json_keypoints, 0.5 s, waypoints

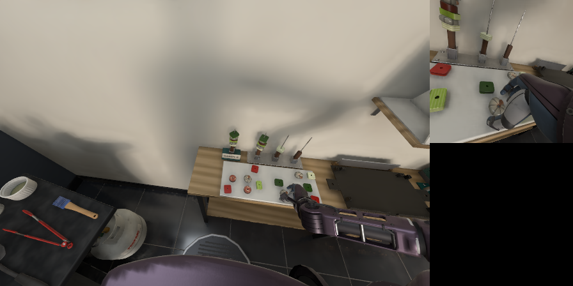R 376 -256 33, 22 26 -94, 82 -58 3, 33, tips 13 8 104, 13 71 105, 6 37 62, -8 34 56, -18 33 50. Base. Head 8 52. Camera 125 8 647, 61 9 -79, 14 -99 0
{"arm": {"points": [349.7, -287.7, 145.7, 354.6, -240.7, 32.2, 398.0, -271.5, 33.8], "thumb": [12.7, 7.9, 104.3], "index": [12.6, 70.6, 105.1], "middle": [5.6, 36.9, 61.9], "ring": [-8.3, 33.7, 55.5], "little": [-17.8, 32.7, 50.1]}, "base": [0.0, 0.0, 0.000], "head": [0.140, 0.906]}

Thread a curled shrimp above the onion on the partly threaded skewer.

{"arm": {"points": [349.7, -287.6, 138.4, 360.1, -244.6, 25.1, 392.5, -267.6, 26.3], "thumb": [12.8, 16.9, 104.4], "index": [12.6, 60.2, 105.1], "middle": [5.6, 37.0, 61.6], "ring": [-8.4, 33.8, 55.6], "little": [-17.6, 32.6, 50.1]}, "base": [-0.2, -0.1, 0.000]}
